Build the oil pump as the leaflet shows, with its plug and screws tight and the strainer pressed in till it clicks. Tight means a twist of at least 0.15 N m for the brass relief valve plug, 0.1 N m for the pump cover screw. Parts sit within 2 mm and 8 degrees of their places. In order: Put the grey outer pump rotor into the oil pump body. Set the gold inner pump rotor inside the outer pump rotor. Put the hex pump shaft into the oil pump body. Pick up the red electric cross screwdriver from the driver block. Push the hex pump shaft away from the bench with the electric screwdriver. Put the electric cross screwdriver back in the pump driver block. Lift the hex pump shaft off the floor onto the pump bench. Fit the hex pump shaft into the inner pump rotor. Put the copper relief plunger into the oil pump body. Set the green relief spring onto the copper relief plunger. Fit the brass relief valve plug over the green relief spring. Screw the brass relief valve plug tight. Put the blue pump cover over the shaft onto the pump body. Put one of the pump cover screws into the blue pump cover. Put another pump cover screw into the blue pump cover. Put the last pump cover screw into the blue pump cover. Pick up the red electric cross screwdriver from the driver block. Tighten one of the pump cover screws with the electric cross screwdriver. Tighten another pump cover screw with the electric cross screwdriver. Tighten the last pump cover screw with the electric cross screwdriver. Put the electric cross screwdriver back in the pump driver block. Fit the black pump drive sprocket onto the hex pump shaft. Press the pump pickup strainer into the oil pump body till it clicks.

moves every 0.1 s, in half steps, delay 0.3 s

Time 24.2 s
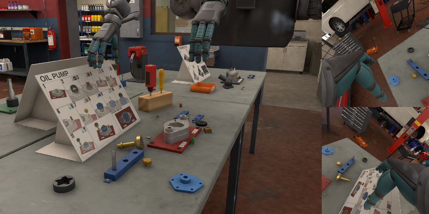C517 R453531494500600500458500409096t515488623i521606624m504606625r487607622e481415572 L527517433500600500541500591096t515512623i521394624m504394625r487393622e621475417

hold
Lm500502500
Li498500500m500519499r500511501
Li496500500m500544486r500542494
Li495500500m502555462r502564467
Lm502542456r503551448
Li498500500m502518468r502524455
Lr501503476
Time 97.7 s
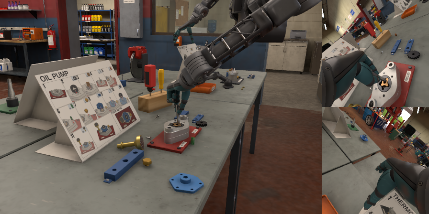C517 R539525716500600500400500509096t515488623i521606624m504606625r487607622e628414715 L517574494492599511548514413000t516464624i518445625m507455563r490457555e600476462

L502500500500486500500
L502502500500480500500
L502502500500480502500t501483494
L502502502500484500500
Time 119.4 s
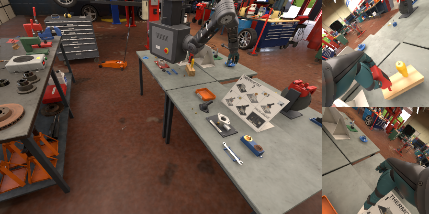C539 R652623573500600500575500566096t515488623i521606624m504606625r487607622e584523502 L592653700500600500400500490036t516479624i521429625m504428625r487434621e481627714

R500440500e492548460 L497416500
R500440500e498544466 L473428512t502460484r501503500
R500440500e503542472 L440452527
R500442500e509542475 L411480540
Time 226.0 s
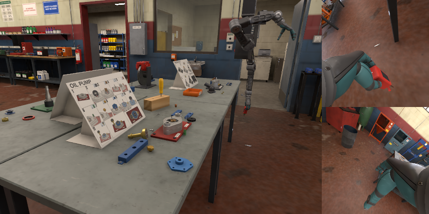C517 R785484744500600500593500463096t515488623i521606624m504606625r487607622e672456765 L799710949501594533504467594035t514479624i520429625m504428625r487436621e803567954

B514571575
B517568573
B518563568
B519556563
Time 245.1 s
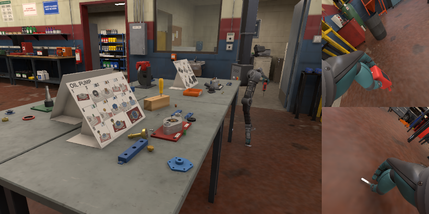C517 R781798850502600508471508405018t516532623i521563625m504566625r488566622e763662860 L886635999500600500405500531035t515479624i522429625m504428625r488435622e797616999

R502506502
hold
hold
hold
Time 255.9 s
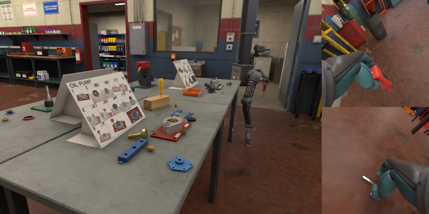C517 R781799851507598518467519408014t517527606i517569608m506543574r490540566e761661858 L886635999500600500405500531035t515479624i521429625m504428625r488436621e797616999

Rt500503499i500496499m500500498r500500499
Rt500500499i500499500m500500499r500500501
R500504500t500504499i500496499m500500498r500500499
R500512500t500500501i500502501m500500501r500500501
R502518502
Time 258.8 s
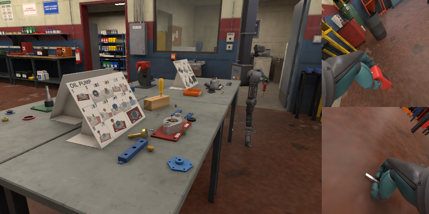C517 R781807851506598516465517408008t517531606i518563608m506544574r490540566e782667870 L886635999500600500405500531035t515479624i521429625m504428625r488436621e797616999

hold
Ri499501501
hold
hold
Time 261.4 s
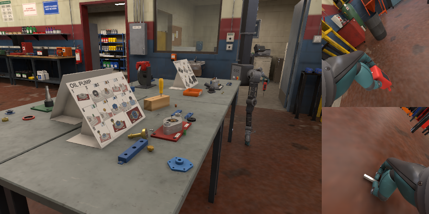C517 R781806851506599516465517408000t518535606i519556608m506544566r490541558e783666871 L886633999500600500405500531035t515479624i521429625m504428625r488436621e797615999

Rm500501499r500502499
hold
hold
R500498500500498500500
R500496500500496500500
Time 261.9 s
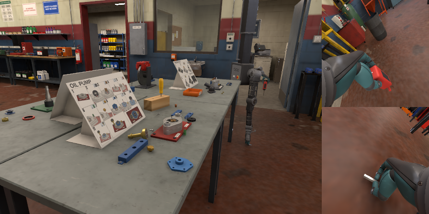C517 R781804851506598516465517408000t518535606i519556608m506544563r490543556e783663871 L886631999500600500405500531035t515479624i521429625m504428625r488436621e797613999

R498496500500494500500
R500496500500494500500
R502494500500494500500
R504492500
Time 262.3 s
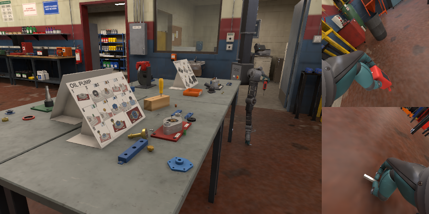C517 R781803851505598516467517407000t518535606i519556608m506545563r490543556e780663870 L886631999500600500405500531035t515479624i521429625m504428625r488436621e797613999

R500492498500496498500
R500490498500494498500
R500490500500494500500
R500490500500496500500
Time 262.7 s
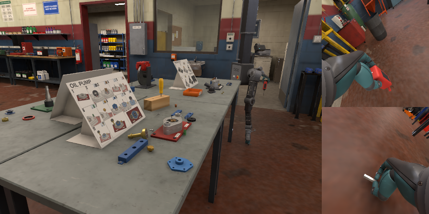C517 R781802851505599517469517406000t518535606i519556608m506545563r490543556e775662868 L886631999500600500405500531035t515479624i521429625m504428625r488436621e797613999

R502490500500496500500 Lm501515494r500500501
R502490500500494500500
R502490502500494500500e486494482
R500490500e486492482 Lr500496501
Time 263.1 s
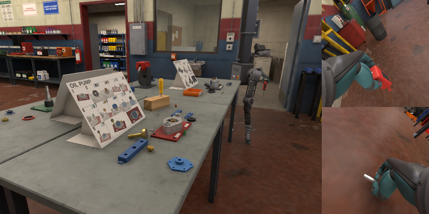C517 R781800851504598517473517405000t518535606i519556608m506545563r490543556e770661865 L886631999500600500405500531035t515479624i521429625m504428625r488436621e797613999

R500490500500496500500
R502492500500494500500 L500498500
Lr501500500
hold
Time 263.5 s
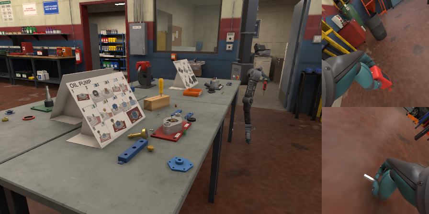C517 R781798851504599517476517404000t518535606i519556608m506545563r490543556e767659862 L886631999500600500405500531036t514479624i521429625m505428625r487435622e797613999

hold
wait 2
Lt505461485
R500496500 L500494502
R500490500e498490500 L500488502e500490500
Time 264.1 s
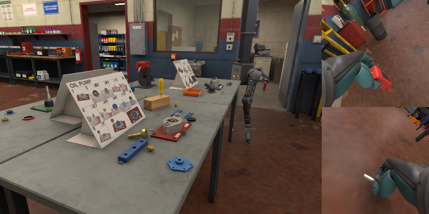C517 R781797851503599517479517404000t518535606i519556608m506545563r490543556e765659861 L886631999500600500405500531036t513479624i521429625m505427625r488434622e797612999

R500482500e500482500 L500482500e500482500
R500476500e504474502 L502474500e500474500
R502470500e502470500 L502468500e500468500
R502464500e502462500 L502460500e500462500
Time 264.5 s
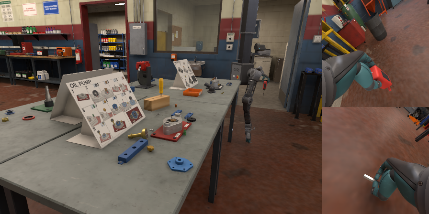C517 R781796851503599517478517404000t518535606i519556608m506545563r490543556e764658860 L886630999500600500405500531036t514479624i521429625m505428625r488434622e797612999

R500456500e496456498 L500456500e502458500
R500450500e490452494 L500450500t506461485e502456500
R500446500e486450492 L500444500e504454500
R500450500e492452494 L500448500e504454500
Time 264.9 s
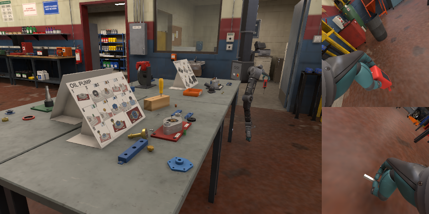C517 R781790851503599517479517404000t518535606i519556608m506545563r490543556e765652860 L886623999500600500405500531036t514479624i521429625m505428625r488434622e797606999

R500454500e496454498 L500450500e502454500
R502456502e500456500 L500456500e500456500
R502456502e500456502 L500454500e500456500
R500456502e500456500 L500456500e500456500
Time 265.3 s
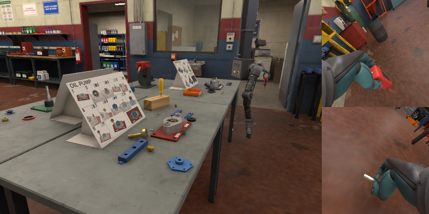C517 R780779851503599517478517404000t518535606i519556608m506545563r490543556e762642859 L886613999500600500405500531036t515479624i521429625m505428625r488435622e798597999

R500456500e498456500 L500454500e502456500
R500458500e500456500 L502456500e500456500
R500456500e498456498 L502452502e502456500
R502456502e500456498 L500454502e500458500
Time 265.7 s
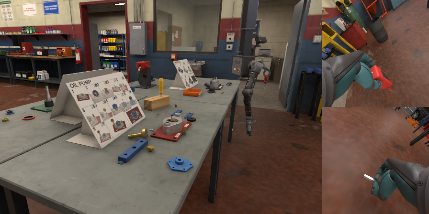C517 R781770851503599517479517404000t518535606i519556608m506545563r490543556e762633859 L886604999500600500405500531036t515479624i521429625m505428625r488435622e798588999

R502456500e500456500 L500454500e500458500
R500458500e504458504 L500458498e500456500
R500456500e500454500 L502454500e502454500
R502456500e498456498 L500452502e500454500
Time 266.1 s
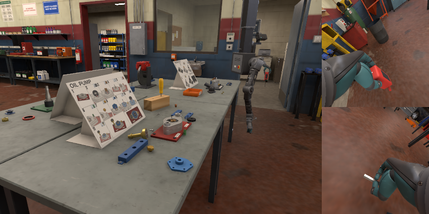C517 R781762851503599517479517404000t518535606i519556608m506545563r490543556e762625859 L886595999500600500405500531036t515479624i521429625m505428625r488435622e798579999

R502460500e502458500 L500456502e500458500
R500460500e502458502 L500458500e500458500
R500458502e502458502 L500458500e500458500
R500456500e500456500 L500456500e500456500
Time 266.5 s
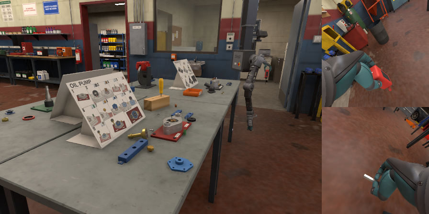C517 R781753851503599517479517404000t518535606i519556608m506545563r490543556e762616859 L886586999500600500405500531036t515479624i521429625m505428625r488435622e798570999

R500454500e498454498 L500452500e502456500
R502454500e498454498 L502452500e502454500
R502456500e500456500 L502452500e502454500
R502458500e502458502 L500456500e500456500
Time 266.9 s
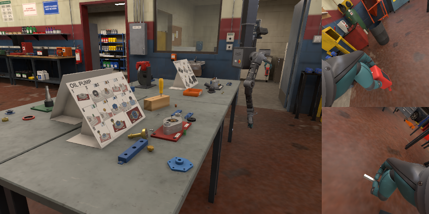C517 R780745851503599517479517404000t518535606i519556608m506545563r490543556e763608859 L886578999500600500405500531036t515479624i521429625m505428625r488435622e798562999

R500458502e502456502 L500456500e500458500
R500456500e498454500 L500454500e500456500
R500456500e498456500 L500454500e500456500
R500454500e496454498 L500452500e502456500
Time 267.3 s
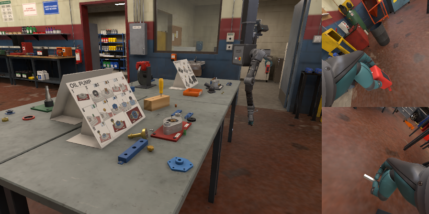C517 R781737851503599517479517404000t518535606i519556608m506545563r490543556e762599859 L886570999500600500405500531036t515479624i521429625m505428625r488435622e798553999

R500458502e502456500 L500456500e500456500
R500456500e500456500 L502456500e500456500
R502456500e500456500 L502456500e500456500
R502456500e500456500 L500454500e500456500
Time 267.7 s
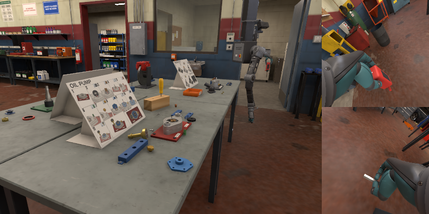C517 R781727851503599517479517404000t518535606i519556608m506545563r490543556e762590859 L886560999500600500405500531036t515479624i521429625m505428625r488435622e798544999

R500458500e502458500 L500456500e500456500
R500458500e500456500 L500454502e500456500
R500456500e498456500 L500454502e500456500
R500458500e500456500 L500454500e500456500
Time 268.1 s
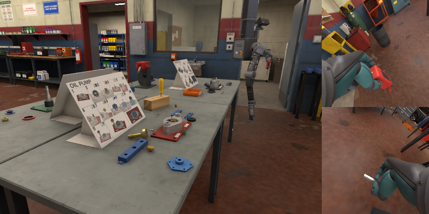C517 R781718851503599517479517404000t518535606i519556608m506545563r490543556e762581859 L886552999500600500405500531036t515479624i521429625m505428625r488435622e798535999

R500458502e500456500 L500456500e500458500
R502458500e500456500 L502456500t504461485m500515495r500500499e502458500
R502456500e498456500 L500454500e502456500
R500460500e504458502 L500458500e500456500
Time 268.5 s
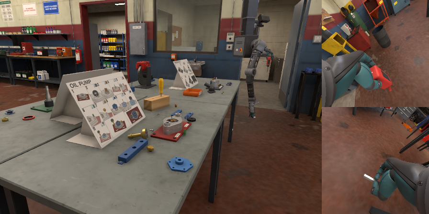C517 R780710851503599517479517404000t518535606i519556608m506545563r490543556e762572859 L886543999500600500405500531036t515479624i521429625m505428625r488435622e798527999

R500464500e512462506 L500462500r500503499e498458500
R502472500e518466510 L500472500e496464500
R502480500e512476508 L502478500e498474500
R500488500e502486502 L500486500e500486500
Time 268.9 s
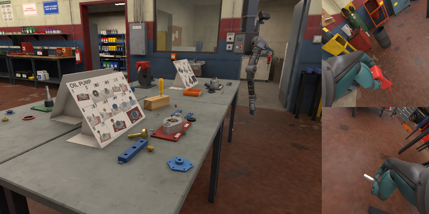C517 R781702851503599517479517404000t518535606i519556608m506545563r490543556e763564859 L886536999500600500405500531036t515479624i521429625m505428625r488435621e798518999

Re496494498 L500490500t503460485r501501500e500494500
R500496500
hold
hold
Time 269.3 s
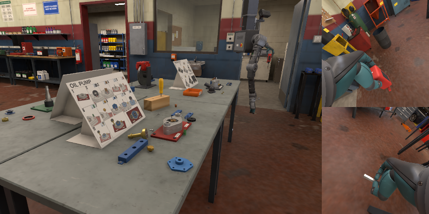C517 R781698851503599517479517404000t518535606i519556608m506545563r490543556e765559861 L886532999500600500405500531035t516479624i521429625m504428625r487436621e797513999

hold
R516490500500496500500 L500492500
R536480500500492500500 L498488498
R558470498498488500500 L498484496
R572464498498484500500 L498484496
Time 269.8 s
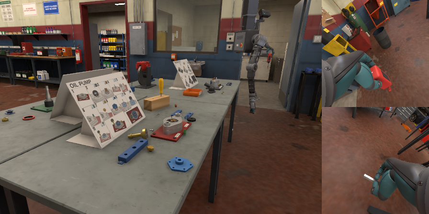C517 R781697851503599517479517404000t518535606i519556608m506545563r490543556e765559861 L886531999500600500405500531035t515479624i521429625m504428625r488436621e797513999

R582460500498482500500 L498484498
R586456500498480500500 L498486498
R586456500498480500500e510492468 L498486496
R586456500496480500500e516494468 L498484496
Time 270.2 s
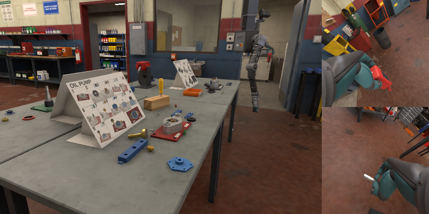C517 R790692851502599516486516402000t518535606i519556608m506545563r490543556e763557856 L885529999500600500405500531035t515479624i521429625m504428625r488436621e798512999

R588456498496480498500e520496472 L498484496
R588456500498480498500e520496476 L498486498
R586456500498482500500e522496476 L498486498
R586456500498482500500e526498478 L498486498
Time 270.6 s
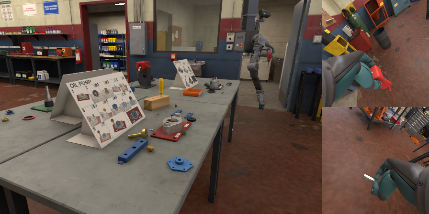C517 R807684851499599514499514401000t518535606i519556608m506545563r490543556e764556850 L885527999500600500405500531035t515479624i521429625m504428625r488436621e799512999

R586454502498480498500e526496478 L498484496
R584452502498478498500e526494478 L498484498m500514495r501500500
R580448506498476500500e526494476 L498484498
R578444510498476500500e526492474 L498486498
